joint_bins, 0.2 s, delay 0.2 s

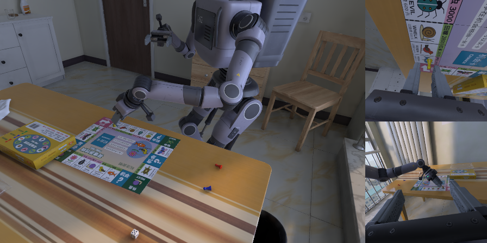R joints 1 32 -12 140 -103 47 -30, 352 -69 247, 41 91 -7, 91 -41 1, 94. L joints 39 38 -34 79 -111 64 147, 578 251 42, 41 -46 -78, 74 67 0, 26. Torso joints 330. Camera 588 1043 518, -28 -80 -53, -95 30 4

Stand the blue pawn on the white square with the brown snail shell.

128 128 128 128 128 128 128 255 143 139 121 126 128 164 133 93 128
